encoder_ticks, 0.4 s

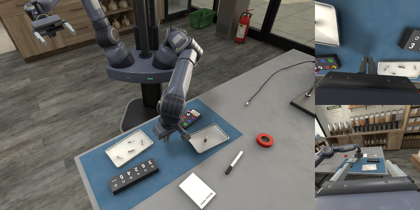R joints 7 -7 -18 107 62 66 77, 443 -245 378, 64 74 -22, 75 -66 -3, 110. L joints 8 72 29 30 141 -93 48, 650 200 42, -17 -13 -98, 64 -77 0, 6. Torso joints 418. Camera 1159 259 701, -73 -12 -68, -12 99 -4
2129,1967,1849,3269,2759,2800,2925,110,2135,2866,2376,2387,3656,994,2594,6,418

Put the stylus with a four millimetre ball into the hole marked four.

2130,1968,1849,3269,2759,2800,2924,110,2126,2855,2374,2389,3650,995,2601,4,418
